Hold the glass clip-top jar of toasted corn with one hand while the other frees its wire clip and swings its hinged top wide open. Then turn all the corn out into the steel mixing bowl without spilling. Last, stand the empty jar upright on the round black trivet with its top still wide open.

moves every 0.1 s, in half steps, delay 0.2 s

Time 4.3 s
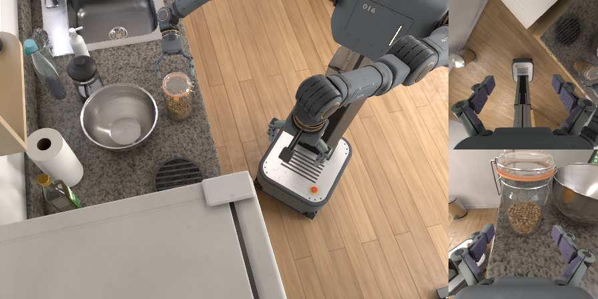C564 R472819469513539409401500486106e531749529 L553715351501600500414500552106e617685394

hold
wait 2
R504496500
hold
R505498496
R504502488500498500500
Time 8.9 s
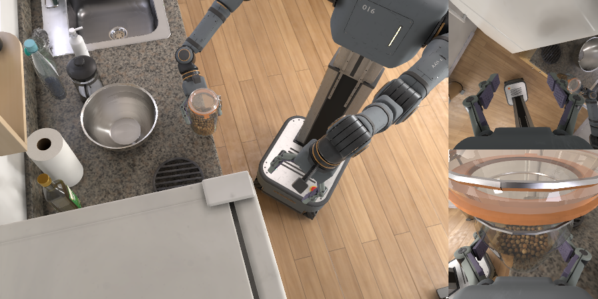C564 R504813421534539414407501464102e536759525 L551727331467594495426478564091e620718383

R603504372500490500500 L544630483493516512500
R601510368 L550632488493516510496
R596514365501494498500 L556632496492516507500
R594518364502496501500 L562630504492516507497
R590522362 L566626513490516506500
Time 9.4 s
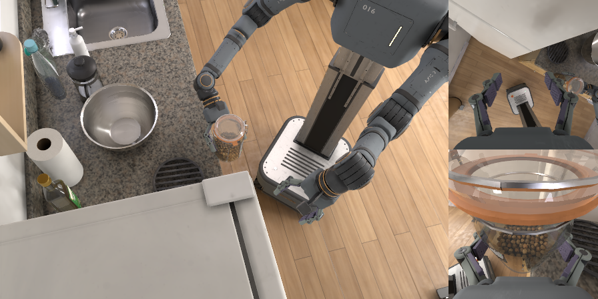C564 R524815396540539417410501457102e550777506 L558753327459591496436475572082e627743386

R587526361501498503500 L571620520488516505496
R582532360503498504500 L574614527487516502500
R579536358 L576608532487516502497
R578540360505500503500 L576598536488514501500
R580544361507500504500 L574588540488514501500
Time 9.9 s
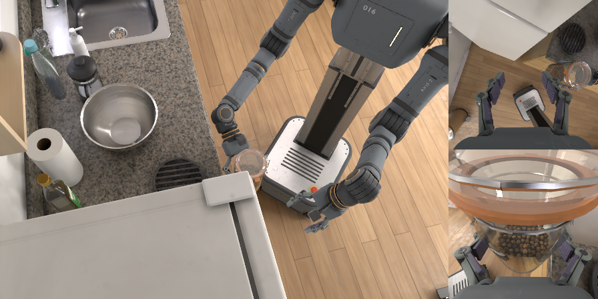C564 R539821371541540418411500455102e561782484 L569776329455589494444478580074e636760394

R588542370510500503500 L570578543488514498500
R600538383511496501500 L567568545488514498495
R610528405509492500500 L562558545489514499500
R611516428506488501500 L558548545489514499500
R595506456503486504500 L549538540492512498500
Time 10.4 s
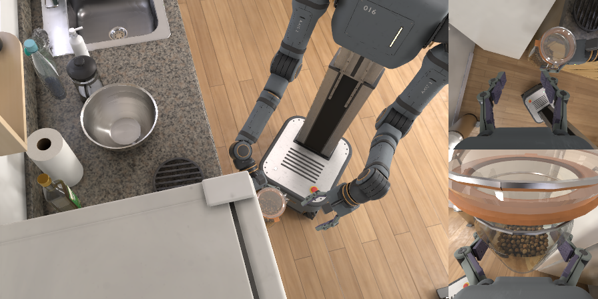C564 R556832342542545421411502454102e568773452 L584795337454588490453486587066e651777409

R571496477500488504500 L540530535492510498500
R543492492 L528520524
hold
hold
R504492502500498500500 L500498504
